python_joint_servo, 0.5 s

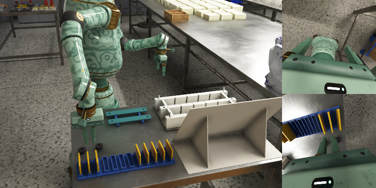R joints 76 128 -129 69 -64 57 -6, -100 -728 914, 1 1 -100, -100 0 -1, 15. L joints 28 -6 -37 87 62 -139 93, 411 13 836, 0 0 -100, 0 -100 0, 110. Torso joints 378. Base. Camera -110 -1563 1545, 21 86 -47, 97 -24 1
right.servo_j([1.318, 2.240, -2.245, 1.197, -1.120, 0.992, -0.096])
right.gripper.move(0.015)
left.servo_j([0.482, -0.107, -0.653, 1.517, 1.090, -2.422, 1.624])
left.gripper.move(0.110)
torso.move(0.378)
base.move(0.000, 0.000, 0.000)

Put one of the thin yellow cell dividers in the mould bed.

right.servo_j([1.666, 2.180, -2.426, 0.747, -1.207, 1.211, -0.395])
left.servo_j([0.482, -0.109, -0.650, 1.523, 1.095, -2.434, 1.630])
torso.move(0.376)
